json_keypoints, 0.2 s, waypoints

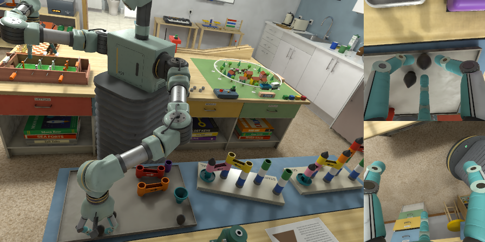R 164 -588 248, 0 0 -100, 0 100 0, 142, tips 0 -82 147, 71 41 147, -71 41 147. L 610 335 51, -1 0 -100, 94 -34 0, 43, tips 0 30 146, 25 -15 146, -25 -14 146. Base. Camera 906 669 777, -76 -33 -55, -50 85 17
{"right": {"points": [164.6, -588.0, 368.0, 164.3, -669.1, 248.1, 164.4, -507.0, 248.0], "thumb": [0.0, -81.8, 146.7], "index": [70.7, 40.8, 146.7], "middle": [-70.7, 40.8, 146.7]}, "left": {"points": [610.4, 335.1, 171.3, 639.3, 324.0, 51.1, 580.2, 345.2, 51.4], "thumb": [0.0, 29.7, 146.4], "index": [25.5, -14.6, 146.4], "middle": [-25.3, -14.4, 146.0]}, "base": [0.0, 0.0, 0.000]}

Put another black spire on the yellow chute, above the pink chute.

{"right": {"points": [164.7, -588.2, 367.9, 164.4, -669.3, 247.9, 164.4, -507.2, 247.9]}, "left": {"points": [610.6, 334.7, 153.8, 629.7, 327.2, 33.7, 590.5, 341.2, 33.9], "thumb": [0.0, 17.8, 146.4], "index": [15.5, -8.7, 146.4], "middle": [-16.3, -9.4, 146.0]}, "base": [-0.1, 0.1, 0.000]}
